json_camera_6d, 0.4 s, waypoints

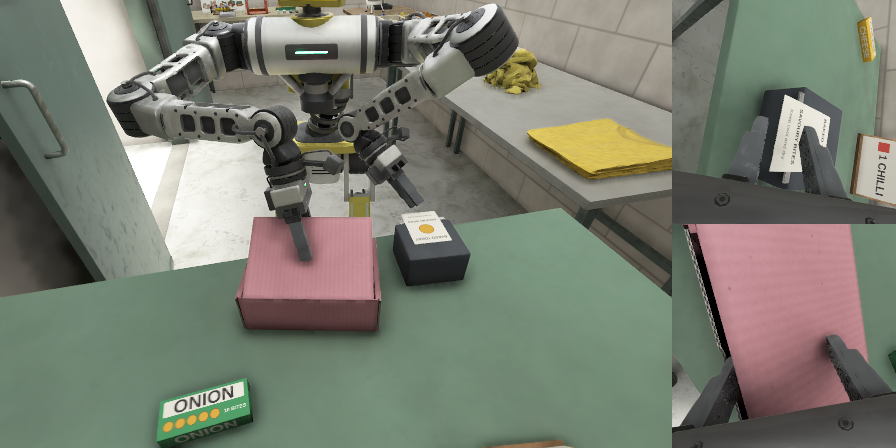R -51 34 633, 23 90 36, -3 37 -93, 75. L 170 -51 764, 62 79 0, 8 -7 -99, 30. Base. Camera 537, -2 -78 -62
{"right": {"position": [-0.051, 0.034, 0.633], "rotation": [0.973, -0.203, -0.109, -0.026, 0.375, -0.927], "gripper": 0.075}, "left": {"position": [0.170, -0.051, 0.764], "rotation": [0.781, -0.615, 0.106, 0.083, -0.065, -0.994], "gripper": 0.030}, "base": [0.000, 0.000, 0.000]}

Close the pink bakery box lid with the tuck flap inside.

{"right": {"position": [-0.051, 0.031, 0.643], "rotation": [0.974, -0.175, -0.146, -0.024, 0.561, -0.827], "gripper": 0.100}, "left": {"position": [0.173, -0.027, 0.760], "rotation": [0.782, -0.614, 0.108, 0.086, -0.065, -0.994], "gripper": 0.027}, "base": [0.000, 0.000, 0.000]}
